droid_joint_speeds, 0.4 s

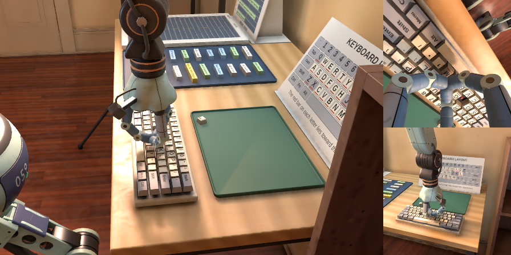R joints 4 14 135 2 22 -120, 312 -22 44, 0 0 -100, -41 91 0, 0, tips 0 -6 133, 5 4 133, -7 3 133. Torso joints 211. Base. Camera 325 -637 480, 8 83 -55, 100 -9 1

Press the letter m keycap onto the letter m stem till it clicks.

[0.01, 0.00, 0.01, 0.01, -0.01, -0.02, 1.00, 0.000, -0.014, 0.007, 0.016, 0.011, 0.012, -0.017, 0.010, 0.012, 0.000, 0.000, 0.000, 0.000]
